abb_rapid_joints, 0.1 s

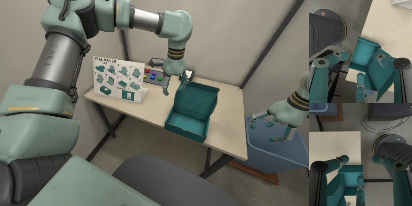R joints 104 46 -106 100 130 -100 -67, 508 -265 261, 0 0 -100, -86 51 0, 60, tips 0 -38 147, 33 19 147, -33 19 147. L joints 119 27 -117 95 143 -92 -44, 511 140 331, -1 0 -100, 65 76 0, 59, tips 0 38 146, 33 -19 147, -32 -19 146. Torso joints 423. Base. Camera 99 32 678, 62 29 -73, 42 -91 0
T_ROB_R: MoveAbsJ [104.5,46.3,-105.6,99.5,129.9,-100.3,-67.2], vmax, fine, tool0;
T_ROB_R: g_MoveTo 60.0;
T_ROB_R: Set_thumb [0.0,-38.0,147.0];
T_ROB_R: Set_index [33.0,18.8,146.5];
T_ROB_R: Set_middle [-32.9,19.0,146.9];
T_ROB_L: MoveAbsJ [119.2,27.4,-116.6,94.9,142.7,-92.0,-44.4], vmax, fine, tool0;
T_ROB_L: g_MoveTo 59.3;
T_ROB_L: Set_thumb [0.0,37.9,146.4];
T_ROB_L: Set_index [32.9,-18.7,146.5];
T_ROB_L: Set_middle [-32.4,-18.5,146.2];
Set_torso [422.6];
Set_base [0.0,0.0,0.0];

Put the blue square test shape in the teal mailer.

T_ROB_R: MoveAbsJ [104.7,46.0,-105.7,99.7,130.0,-100.4,-66.8], vmax, fine, tool0;
T_ROB_R: g_MoveTo 60.1;
T_ROB_R: Set_thumb [0.0,-38.1,147.0];
T_ROB_R: Set_index [33.1,18.8,146.5];
T_ROB_R: Set_middle [-33.1,19.0,146.8];
T_ROB_L: MoveAbsJ [119.2,27.8,-116.5,94.9,142.7,-92.0,-44.7], vmax, fine, tool0;
T_ROB_L: g_MoveTo 59.6;
T_ROB_L: Set_thumb [0.0,37.4,146.3];
T_ROB_L: Set_index [32.6,-18.5,146.5];
T_ROB_L: Set_middle [-32.5,-18.9,146.1];
Set_base [0.4,12.1,-1.3];
